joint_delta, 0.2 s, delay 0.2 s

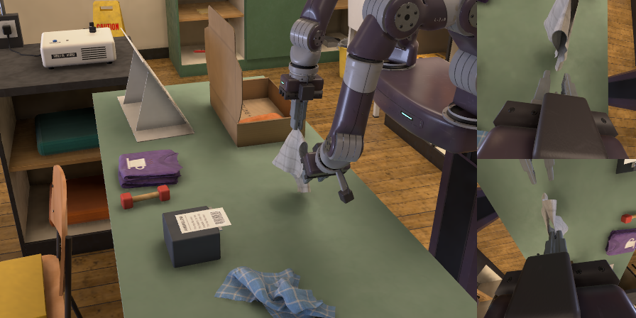R joints -26 12 30 106 -5 28 -60, 385 -42 226, 8 -1 -100, 100 1 8, 2. L joints 7 30 45 95 73 47 -166, 380 69 136, -1 -71 -71, -100 1 1, 26. Torso joints 807. Base. Camera 847 1189 815, -22 -86 -47, -97 25 -1

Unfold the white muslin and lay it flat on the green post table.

R500500500500500500500498 L498502501498502500500497 B500500500
